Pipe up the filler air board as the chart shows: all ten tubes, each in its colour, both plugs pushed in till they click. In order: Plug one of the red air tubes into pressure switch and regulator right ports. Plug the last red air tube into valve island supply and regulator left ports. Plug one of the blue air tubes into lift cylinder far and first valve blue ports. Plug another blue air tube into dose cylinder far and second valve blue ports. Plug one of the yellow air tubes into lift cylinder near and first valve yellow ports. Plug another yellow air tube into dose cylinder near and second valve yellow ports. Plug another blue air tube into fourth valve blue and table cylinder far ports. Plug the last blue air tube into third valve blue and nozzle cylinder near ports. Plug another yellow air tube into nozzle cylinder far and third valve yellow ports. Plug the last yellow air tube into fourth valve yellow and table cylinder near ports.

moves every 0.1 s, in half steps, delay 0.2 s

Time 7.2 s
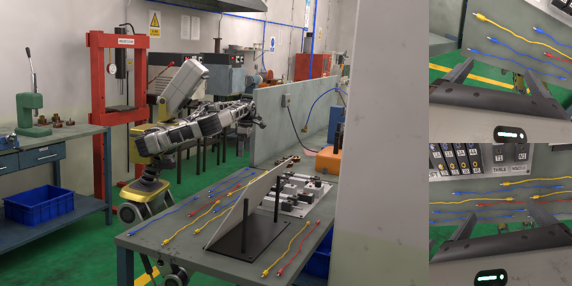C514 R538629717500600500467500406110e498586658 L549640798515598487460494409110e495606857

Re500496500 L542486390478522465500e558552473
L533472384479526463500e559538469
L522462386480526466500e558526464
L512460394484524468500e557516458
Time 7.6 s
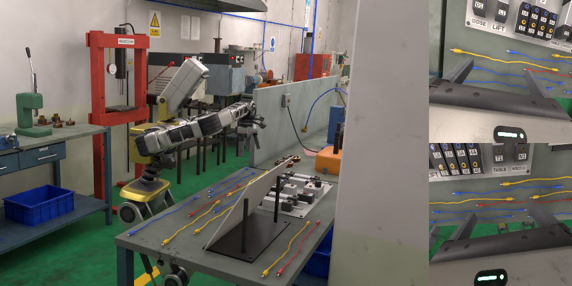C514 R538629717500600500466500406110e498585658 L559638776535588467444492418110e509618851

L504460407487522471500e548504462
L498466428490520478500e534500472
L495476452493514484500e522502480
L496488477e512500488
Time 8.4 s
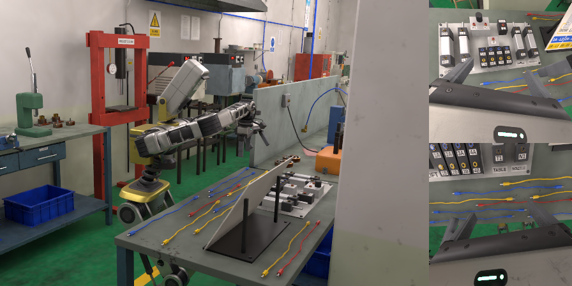C514 R538629717500600500466500406110e498586659 L560627749547571447425500433110e521621841

R487506485499492506460 L498484502510506502460
R475510473496486509460 L494470501520510502460
R464514463495478513466 L492460500528516503468
R460516456495474515500 L490454500530518504500
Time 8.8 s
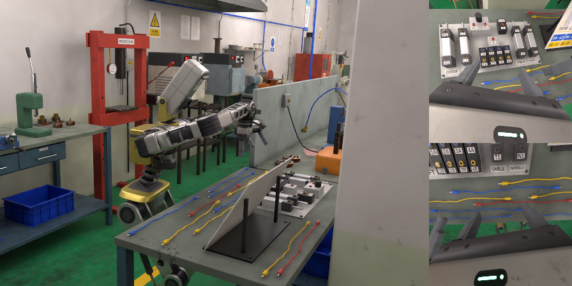C514 R536629715497600499471498404063e497587656 L560625749545574450423503436069e525619837

R458516453493474515500e484498466 L487456502532518502500
R458518453493474515500e479488470 L484464501534520503500e529448455
R458518453495474517500e477484471 L478474498534520504500e517438465
R458518453495476517500e478486475 L476484495532518504500e510438471
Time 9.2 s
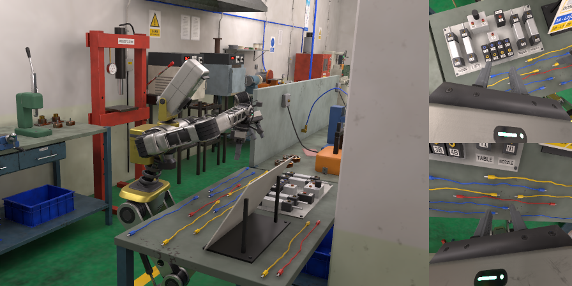C514 R527633705487599493490492401038e494587648 L557615750537585463415515450038e534610826

R460518454493476515500e478486477 L476492495532518502500e507442475
R460520454493474515500e479486480 L478510498532518502500e502452478
R460522454495474517500e482494478 L478530498532518504500e499462482
R460522454495474517500e481492482 L480544498532520504500e499468484
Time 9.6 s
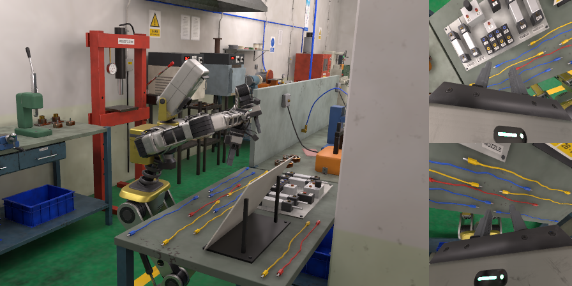C514 R517638693477596484514487402038e489584643 L552613749530594483408524470038e535598820

R460520454493474517500e481490484 L482550499532520504500e499470482
R462520456493474515500e480484486 L482552501532518502500e500470478
R462522454495474515500e480488486 L484554501532518502500e501470474
R462524454495476515500e483494484 L484554501532520504500e500468467
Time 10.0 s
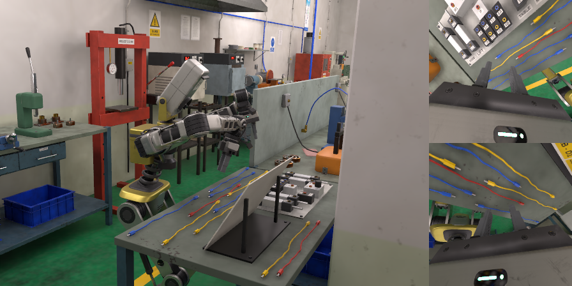C514 R509642684469592475532486406038e485582639 L548622749526596500404526487038e535591816

R462524454493476517500e484490489 L486554499532520504500e501468464
R462524454493474517500e486494489 L486552499532518504500e500468455
R464522454495474515500 L485552501532518504500e500468449
R464524454495474515500 L486550499532520504500e503474443
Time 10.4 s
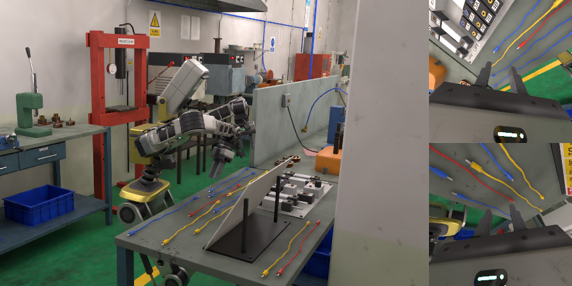C514 R501648674464587465551487415038e481580636 L544634749525594521403524508038e535584808

R464524454493474515500 L486550499532520504500e504478438
R464524456493474515500 L488552500532518502500e503484431
R464524456495474517500 L486550499532518502500e506500428
R464524454495474517500 L484548499532520504500e510516429
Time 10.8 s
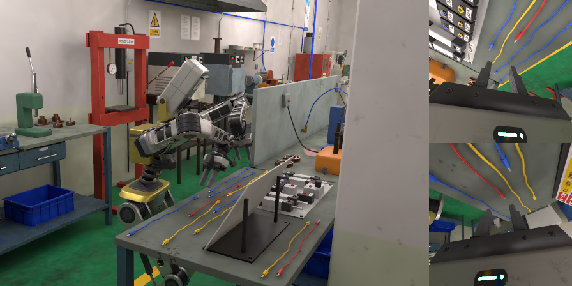C514 R493653664463581454569490428038e478583631 L541646749527588540405517528038e536579794

R466526455493476515500 L484548497532520504500
R469526461493478513500 L486546497528516503500
R474526466496480511500 L488544498522514502500
R484528479497488507500 L492540498514510501500
